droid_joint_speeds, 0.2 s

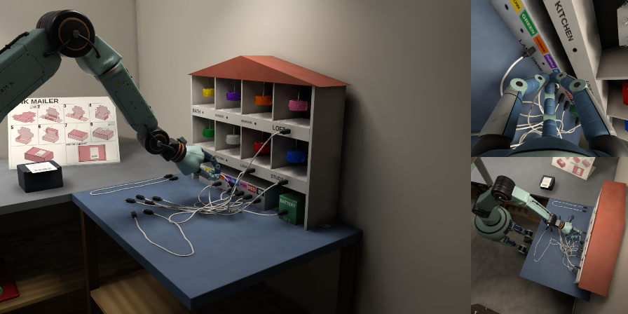R joints -7 34 103 13 -24 50, 679 67 86, 84 2 -55, 30 -86 42, 1, tips 0 -9 148, 7 4 148, -7 4 148. Torso joints 208. Base. Camera -17 -975 454, 58 78 -24, 80 -59 1

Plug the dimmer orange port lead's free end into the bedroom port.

[0.21, -0.23, 0.27, -1.42, -0.17, 0.93, 0.99, 0.000, 0.000, 0.000, 0.000, 0.000, 0.000, 0.000, 0.000, 0.000, 0.000, 0.000, 0.000, 0.00]
